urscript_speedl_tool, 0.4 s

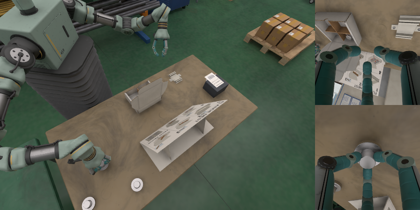R -250 794 136, 7 100 -7, 29 5 96, 24, tips 0 -21 146, 17 10 145, -16 10 145. L 50 659 790, -1 81 -58, 49 51 70, 28, tips 0 22 146, 19 -11 146, -19 -11 147. Base. Camera 846, 3 85 52, 100 -4 0

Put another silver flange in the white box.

speedl(in_tool([0.009, 0.200, -0.057, 0.01, 0.03, 0.05]), a=5) # right
rq_move(239) # right
set_thumb([0.000, 0.016, -0.012]) # right
set_index([-0.018, -0.010, -0.015]) # right
set_middle([0.017, -0.009, -0.015]) # right
speedl(in_tool([0.000, 0.000, 0.000, 0.00, 0.00, 0.00]), a=5) # left
rq_move(204) # left
set_thumb([0.000, 0.000, 0.000]) # left
set_index([0.000, 0.000, 0.000]) # left
set_middle([0.000, 0.000, 0.000]) # left
set_base([0.000, 0.000, 0.000])
